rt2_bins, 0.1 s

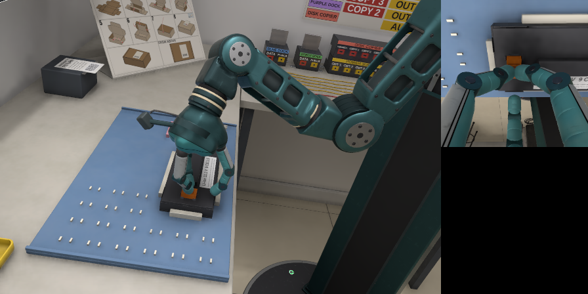R 444 -197 881, 0 0 -100, -96 -29 0, 23, tips 0 -8 153, 7 4 153, -37 21 153. Base. Camera 769 194 1296, -59 -60 -54, -77 62 14

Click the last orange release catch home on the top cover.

0 127 128 137 128 128 128 202 128 119 130 130 129 126 126 129 128 128 128 128
